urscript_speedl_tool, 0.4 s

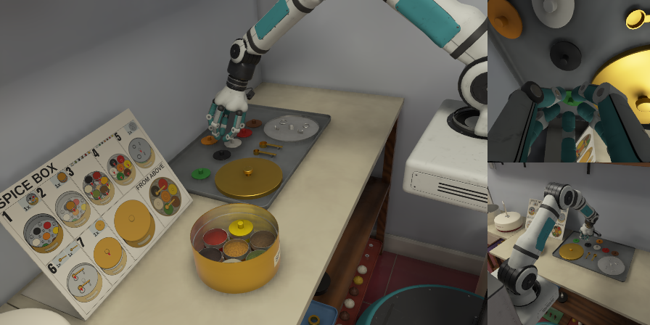R -118 609 1137, -36 92 -12, 4 -11 -99, 23, tips 0 -19 147, 18 -6 147, 12 16 146, -12 15 146, -19 -6 147. Base. Camera 708, -5 53 85, 100 9 0

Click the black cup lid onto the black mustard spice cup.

speedl(in_tool([-0.002, -0.031, -0.001, -0.06, -0.01, -0.05]), a=5)
rq_move(218)
set_thumb([0.000, 0.000, 0.000])
set_index([0.000, 0.000, 0.000])
set_middle([0.000, 0.000, 0.000])
set_ring([0.000, 0.000, 0.000])
set_little([0.000, 0.000, 0.000])
set_base([0.000, 0.000, 0.000])
